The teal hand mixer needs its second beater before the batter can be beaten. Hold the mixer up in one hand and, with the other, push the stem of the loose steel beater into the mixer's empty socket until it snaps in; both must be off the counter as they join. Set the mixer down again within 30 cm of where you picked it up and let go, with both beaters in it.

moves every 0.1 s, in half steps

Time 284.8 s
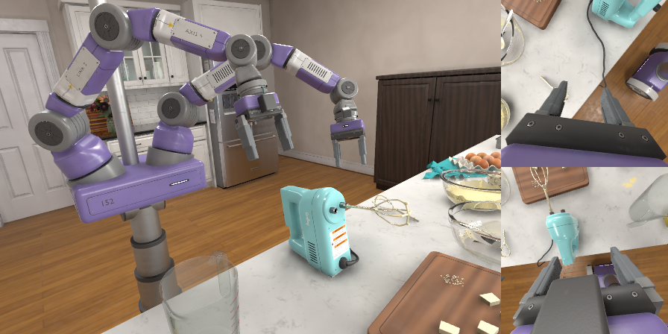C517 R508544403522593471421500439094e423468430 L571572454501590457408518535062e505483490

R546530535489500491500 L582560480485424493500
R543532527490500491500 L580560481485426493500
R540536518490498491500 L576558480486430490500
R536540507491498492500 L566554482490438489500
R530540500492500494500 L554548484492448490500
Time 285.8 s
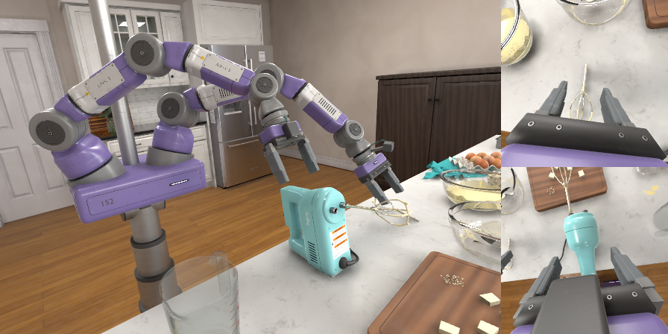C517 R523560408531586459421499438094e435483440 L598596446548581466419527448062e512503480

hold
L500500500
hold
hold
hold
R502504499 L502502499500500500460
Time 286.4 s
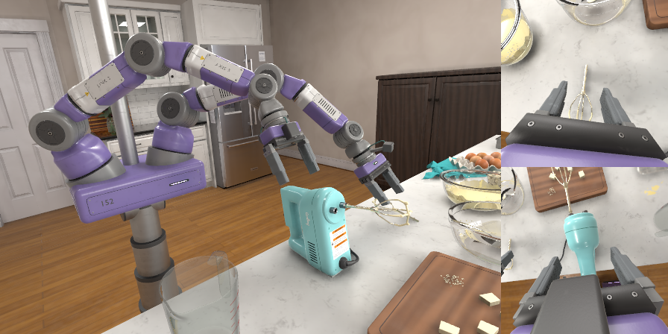C517 R523560407532586459421500438094e435483440 L598596446549580465419527448062e512503480

R505510496 L503506497500500500460
R509526489 L508514493500500500460
R515542482500498500500 L513522489
R521556476 L517530488500500500462
R524560473 L520534485
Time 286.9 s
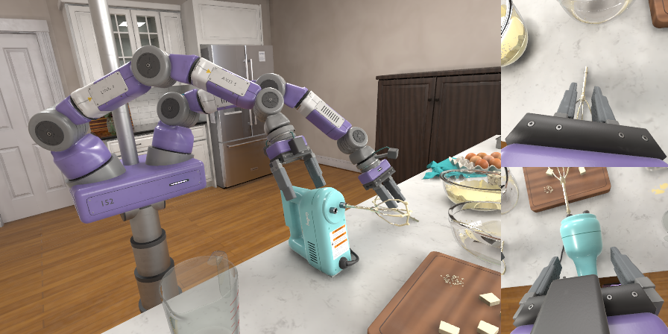C517 R527570403532586460422500438094e439490437 L602601444549580465419527448023e513510478

R523556473 L518532485
R517548477 L515526488
R512532485 L511516494
R506516494 L506510498
R501504497
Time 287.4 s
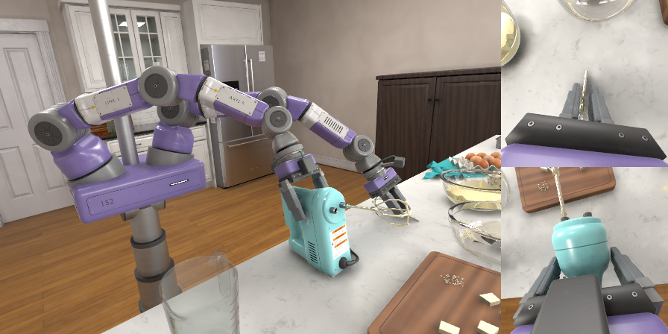C517 R530580399532586460422500438094e442502434 L605607442549580465419527448020e513521475

hold
hold
R500500500500500500460 L500500500500500500480
R500500500500500500460
R500500500500500500460
R500500500500500500460
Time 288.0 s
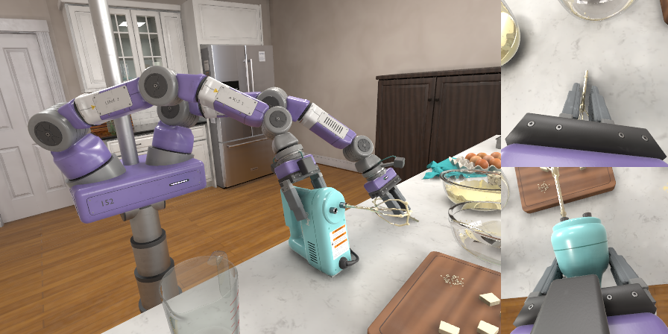C517 R530580399532586460422500438080e442502434 L605607442549580465419527448017e513521475

R500500500500500500490
R499500498500500500490
R499500498500500500490
hold
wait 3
R499496498 L500494500
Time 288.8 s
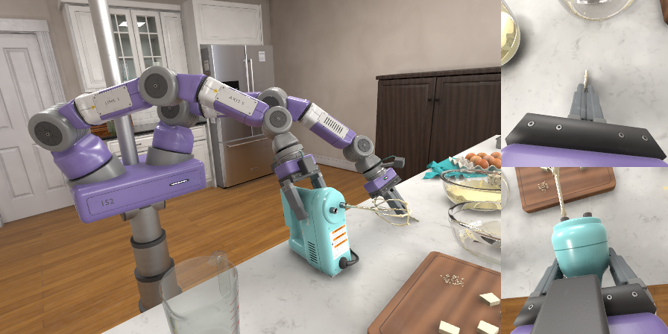C517 R530580399532586460422500437080e442502434 L605607442549580465419527448004e513521475

R499488498 L500488500
R499474498 L499472498
R502456499 L497456499
R501444502499496498500 L494440500500504500500
R496444506499492498500 L485434499499508503500
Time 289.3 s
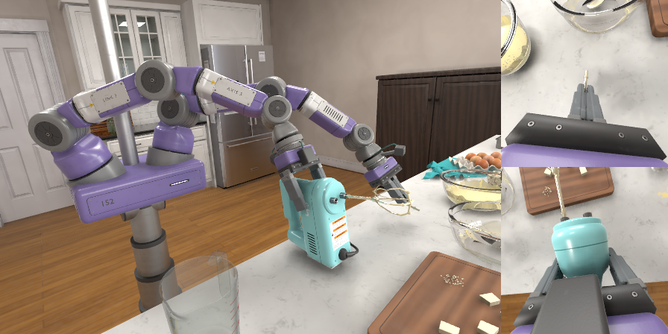C517 R530572398532586461423500436080e441498433 L604596442548580464418527449004e512513475

R492458503499482496500 L471432495496516508500
R492474501499472496500 L457434492493526511500
R482488498498462501500 L443434488493536515500
R478490499498454501500 L432434487491542518500
R475492500500446500500 L426436487492546520500
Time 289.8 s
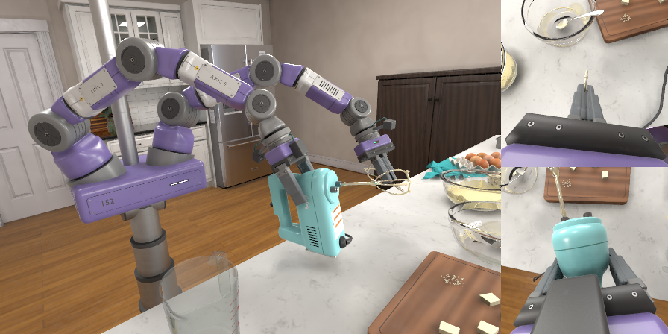C517 R526568398544586474449500414080e435486426 L590578439525582449404514474004e510497481

R472492499500442500500 L424442488495548521500
R470494500499440498500 L422458489497548522500
R470494500499438498500 L423474491499548522500
R469494502500438500500 L423490492499546522500
R468492500502438499500 L423496492501546521500
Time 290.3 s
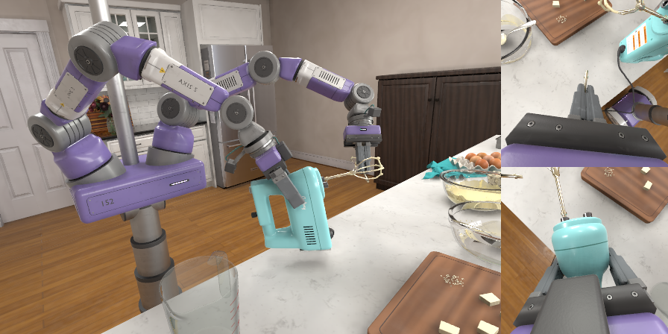C517 R518569398550586502505500400080e423483403 L570570436486582445402494517004e510494483

R468492500501438497500 L424500494503548520500
R468492498501438497500 L425498496505546520500
R466494501501438497500 L431500496506540519500
R466494501501440497500 L439496494505534515500
R469494502502444499500 L444490483504526511500
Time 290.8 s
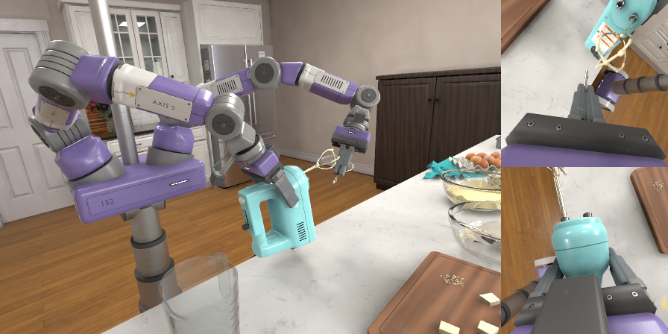C517 R509568398541586530559500419080e414494384 L552570434455579460417478551004e510499478

R471494502502450499500 L448480471503516508500
R475496502501462497500 L445470456
R481496500501472497500 L438462443502502499500
R487494500502482499500 L437458439
R492494501502490499500 L442462442500500500500
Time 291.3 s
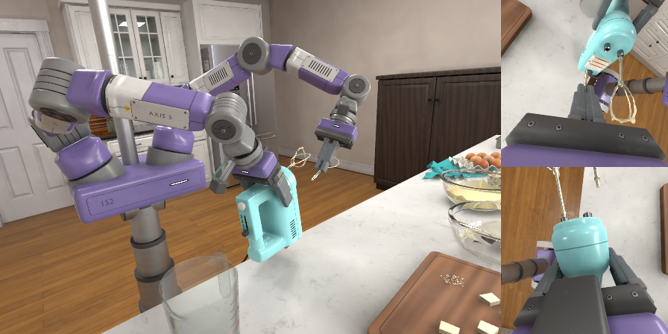C517 R504568398531586541580500439080e413501381 L536561421451579463420476555004e504486473

L457472455
L474482473
L487490487
hold
R498494501502498499500 L498498501
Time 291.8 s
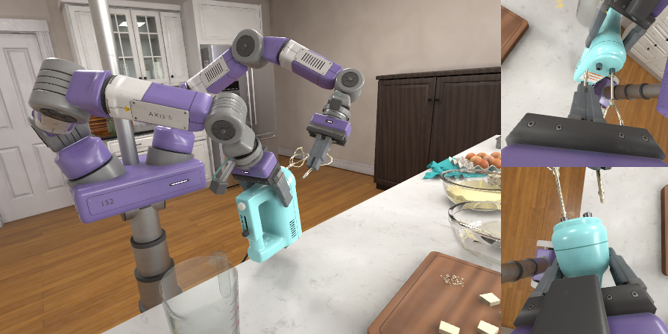C517 R504568398531586541580500440080e413501381 L531557415451579463420476555004e500481471

hold
hold
hold
hold
hold
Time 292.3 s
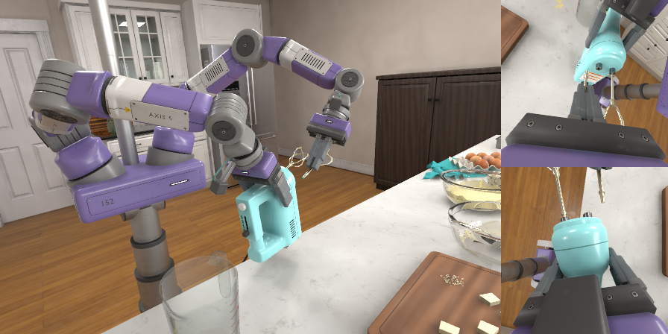C517 R504568398531586542581500441080e413502381 L531557416451579463420476555004e500481471

R498492501
hold
hold
hold
hold
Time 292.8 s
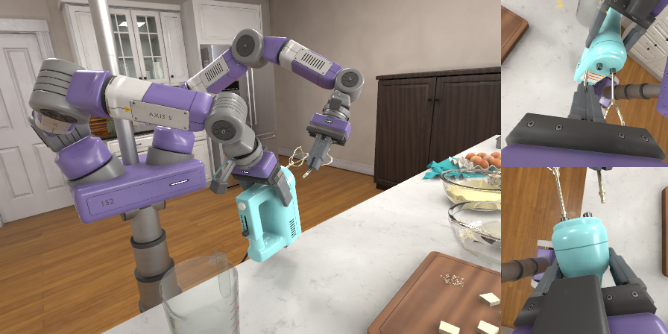C517 R504568398531586542580500441080e413502381 L531557416451579463420476555004e500481471

L495498504
L490498508
L479498513
L472496516
L474496509
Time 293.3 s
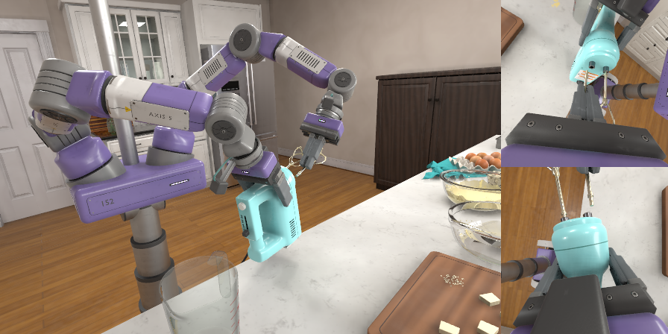C517 R504568398531586542580500441080e413502381 L527557418451579463420476555004e498477473

L477500501
L482502491
L485502486
L488502483
L485504482
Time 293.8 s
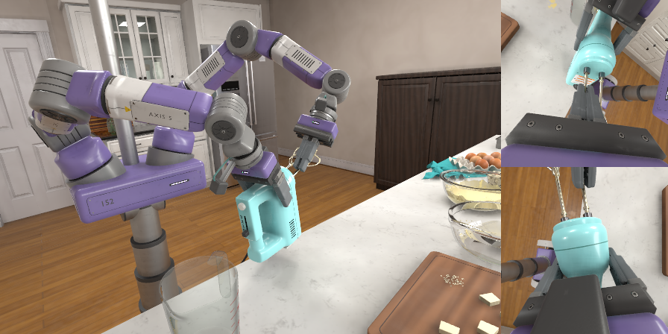C517 R504568398531586541580500440080e413502381 L523558415451579463420476554004e496475473

L482504479
L478506474
L476506472
L474506475
L478504478
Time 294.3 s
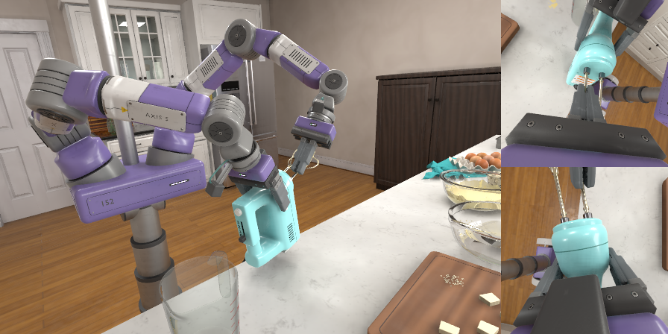C517 R502569395530587540580501439081e412502380 L521558413453580464419476554004e495474471

L478504480
hold
hold
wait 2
L483502489
L490502495
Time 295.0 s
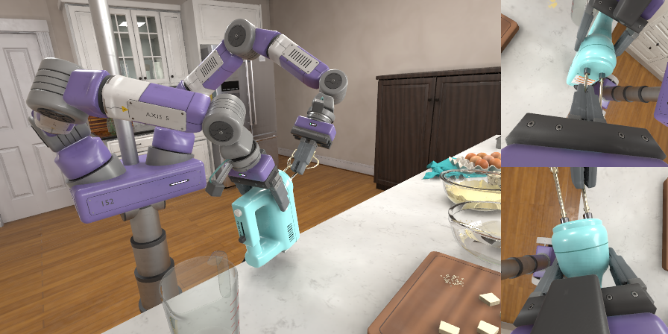C517 R502569395529587540580501440080e413501380 L521558413453581465419476554004e495474471

L498500505
L505498515
L508498516
L506498513
L503498509
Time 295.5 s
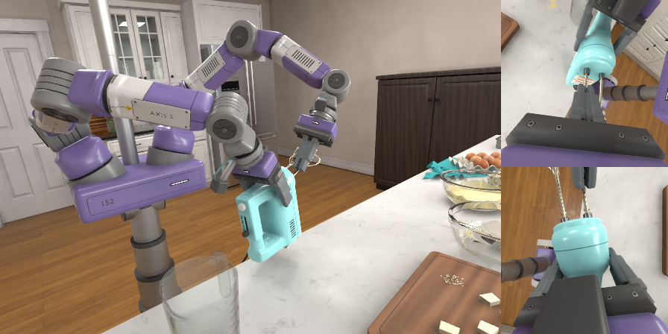C517 R504568398530586541580500441080e413501381 L523558416451579463420476555004e496475473

hold
hold
hold
L501500504500500500514
hold
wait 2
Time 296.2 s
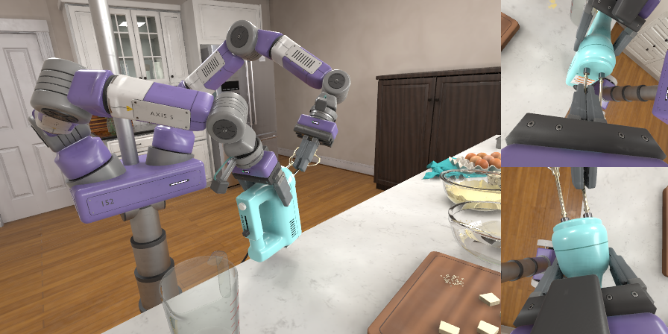C517 R504568398530586541581500441080e413502381 L523558416451579463420476554013e496475473

hold
hold
L503494501
L504486501
R499494498500502500500 L510468503
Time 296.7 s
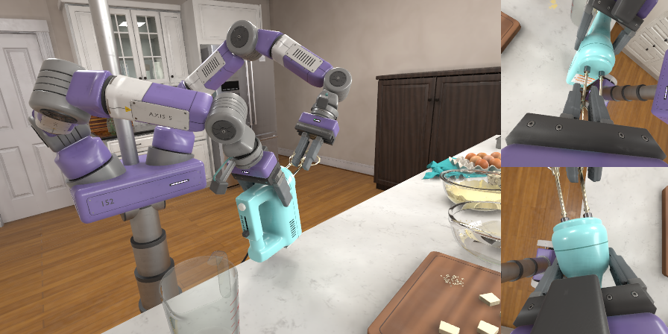C517 R504568398531586541580500441080e413502381 L524556416451579463420476554018e497475473

R501498497500508500500 L518442502
R504504494500514500500 L525430511
R509516489500520500500 L527434524
R510524486500524500500 L529452543500500500540
R509528490500520500500 L530472557500500500540
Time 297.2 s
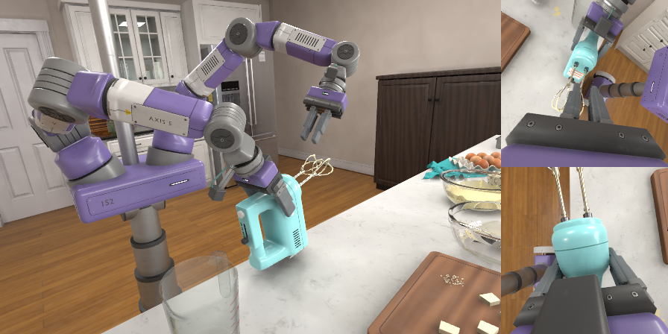C517 R506574395537586535569500428080e413501381 L531540423451579463420476554018e496472476

R504524494500514500500 L527484567500500500540
R502518499 L525490566500502500540
R500512500 L519494550500502500528
R497508499 L509496526
R497504499 L501498510
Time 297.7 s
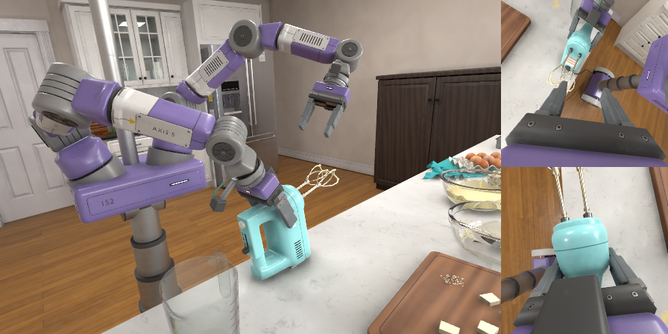C517 R507579395538586533566500425080e414504381 L537538435451579463420476555062e497473482

R497500499
R500498500500500500500
hold
hold
hold
R499494498
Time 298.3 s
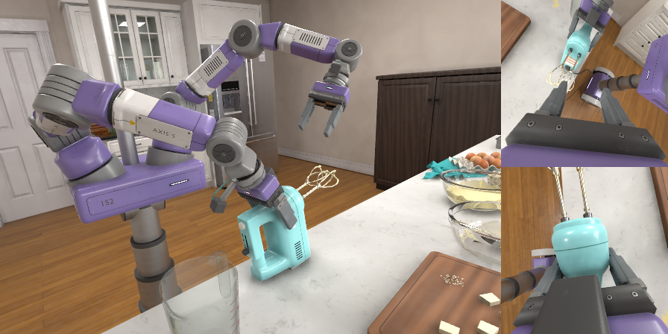C517 R507580395538587533566500425080e414504381 L537538436451579463420476555062e497473482

hold
hold
hold
R501500502500500500514
hold
hold
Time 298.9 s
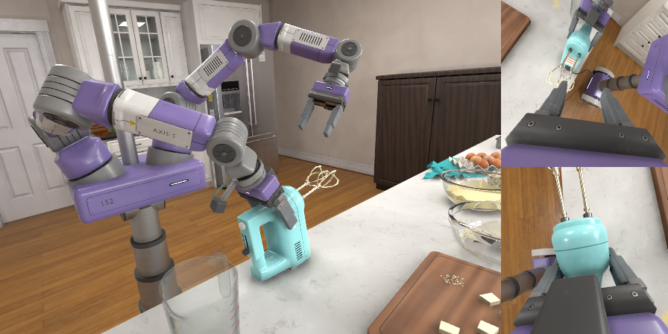C517 R507580395537587533566500425080e415504381 L536538436451579463420476555062e497473482

hold
hold
hold
R496502499
R492494496
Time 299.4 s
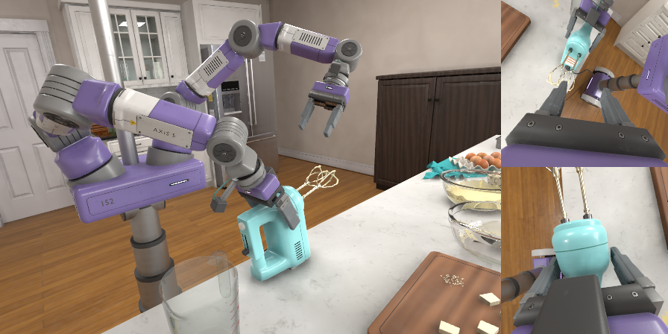C517 R507579395537586533566500425094e415504381 L536538436451579463420476555062e497473482

R489482491
R482456483
R473430476
R469406471
R469398472
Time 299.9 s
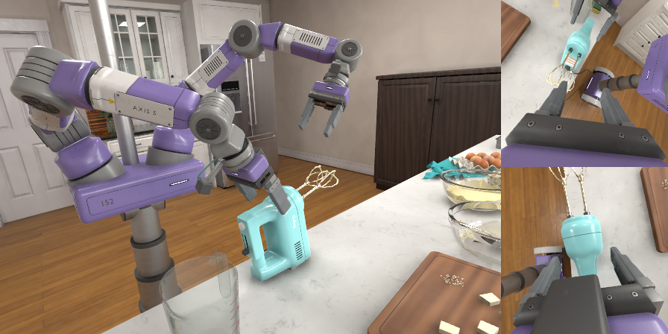C517 R501565390538587533566500425094e407495379 L536538436451579463420476555062e497473482

R477408483
R488428489
R496456495
R499478498
R500492500
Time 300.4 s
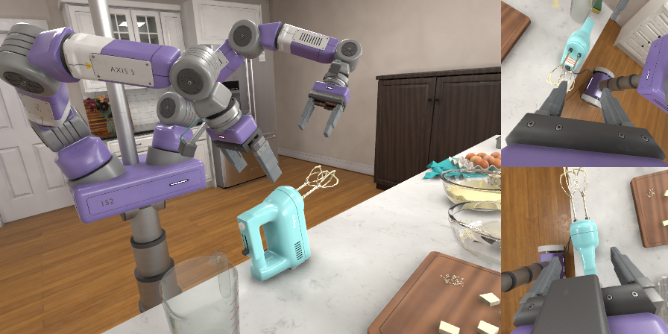C517 R498548387537587533566500425094e403487380 L536538436451579463420476555062e497473482

hold
hold
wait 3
R499502498
hold
R502502499
